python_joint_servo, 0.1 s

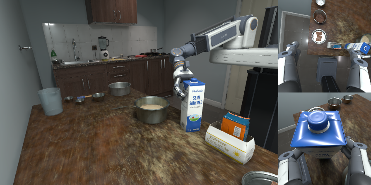R joints 9 72 53 55 -67 -5, 576 -67 163, 33 71 -62, 91 -42 0, 66, tips 0 -48 145, 12 35 146, -12 35 146. L joints 19 110 28 14 -88 78, 553 277 391, 42 -12 -90, 4 -99 15, 126, tips 0 75 145, 12 -74 147, -12 -74 147. Torso joints 701. Camera 1067 316 380, -49 -81 -32, -85 53 -4
right.servo_j([0.157, 1.258, 0.053, 0.963, -1.165, -0.091])
right.gripper.move(0.066)
right.move_thumb(0.000, -0.048, 0.145)
right.move_index(0.012, 0.035, 0.146)
right.move_middle(-0.012, 0.035, 0.146)
left.servo_j([0.326, 1.916, 0.028, 0.247, -1.537, 1.356])
left.gripper.move(0.126)
left.move_thumb(0.000, 0.075, 0.145)
left.move_index(0.012, -0.074, 0.147)
left.move_middle(-0.012, -0.074, 0.147)
torso.move(0.701)

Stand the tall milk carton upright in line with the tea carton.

right.servo_j([0.158, 1.259, 0.053, 0.963, -1.167, -0.090])
right.gripper.move(0.073)
right.move_thumb(0.000, -0.052, 0.145)
right.move_index(0.012, 0.043, 0.146)
right.move_middle(-0.012, 0.043, 0.146)
